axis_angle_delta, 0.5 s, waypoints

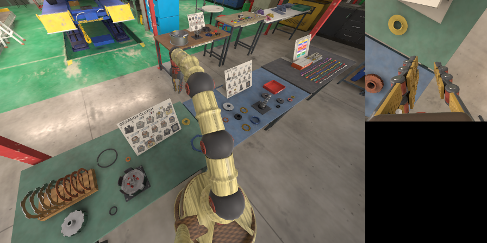R 819 -3 283, -1 -1 -100, 64 77 -1, 28. Base. Camera 53 172 928, 56 -16 -81, -27 -96 0

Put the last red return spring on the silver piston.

position: 3.2 2.6 2.6; rotation: 0.66 -0.72 0.20 0.3
base: 0.0 0.0 0.0
